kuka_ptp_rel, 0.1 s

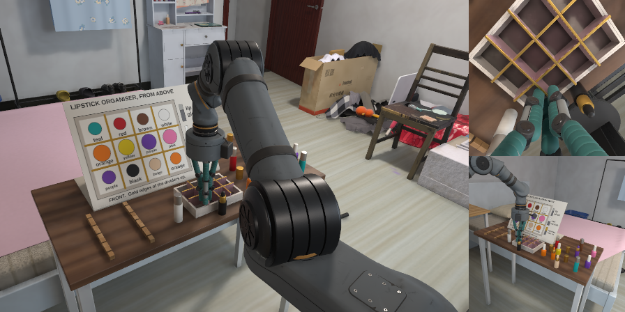R joints -7 27 58 71 -18 63 144, 642 -137 804, -4 0 -100, 0 -100 0, 7. Torso joints 718. Base. Camera -8 297 1375, 68 -55 -48, -60 -80 6

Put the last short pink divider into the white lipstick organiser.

PTP_REL {A1 -0.01, A2 -0.01, A3 0.06, A4 -0.03, A5 0.01, A6 -0.03, A7 0.03}
GRIP(0.2)
